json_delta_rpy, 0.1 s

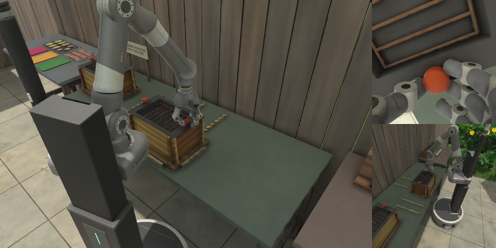R 423 -144 237, 0 0 -100, 73 -68 0, 23, tips 0 -21 175, 30 21 178, 0 25 179, -30 14 176. Base. Camera -545 -602 1016, 72 35 -59, 41 -91 -4

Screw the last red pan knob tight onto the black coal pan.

{"arm": {"position": {"x": -0.5, "y": 2.8, "z": 0.0}, "rotation": {"roll": 0.0, "pitch": 0.0, "yaw": -11.0}, "grip": 0.05, "thumb": {"thumb_x": 0.0, "thumb_y": -1.4, "thumb_z": 0.9}}}
